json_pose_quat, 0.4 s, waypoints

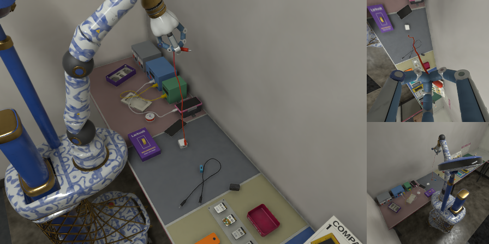R 433 -144 642, 37 -15 -92, 64 -67 37, 0, tips 0 -3 131, 8 6 132, -8 4 131. Base. Camera 18 -869 1180, 35 59 -73, 86 -51 0
{"arm": {"position": [0.433, -0.144, 0.642], "rotation": [0.143, 0.903, 0.378, 0.144], "gripper": 0.000, "thumb": [0.000, -0.003, 0.131], "index": [0.008, 0.006, 0.132], "middle": [-0.008, 0.004, 0.131]}, "base": [0.000, 0.000, 0.000]}

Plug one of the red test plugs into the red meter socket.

{"arm": {"position": [0.454, 0.000, 0.648], "rotation": [0.138, 0.888, 0.410, 0.157], "gripper": 0.004, "thumb": [0.000, 0.011, 0.121], "index": [-0.009, -0.005, 0.116], "middle": [0.009, -0.005, 0.116]}}
